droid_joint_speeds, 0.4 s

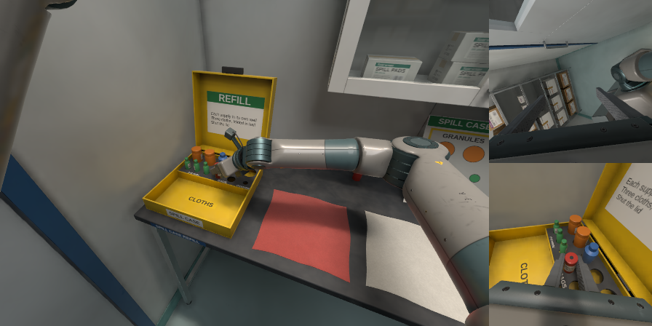R joints 86 24 -94 104 -134 50 54, 717 74 67, 58 51 -63, 67 -74 1, 28. L joints 128 -5 5 91 10 100 74, 48 291 666, -63 24 -73, 63 -39 -67, 128. Torso joints 573. Base. Head -2 36. Camera 142 -3 513, 81 -3 -59, -4 -100 0

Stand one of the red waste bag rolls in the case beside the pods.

[0.00, 0.00, 0.00, 0.00, 0.00, 0.00, 0.00, 0.67, 0.00, 0.00, 0.00, 0.00, 0.00, 0.00, 0.00, 0.00, 0.000, 0.000, 0.000, 0.000, 0.00, 0.00]
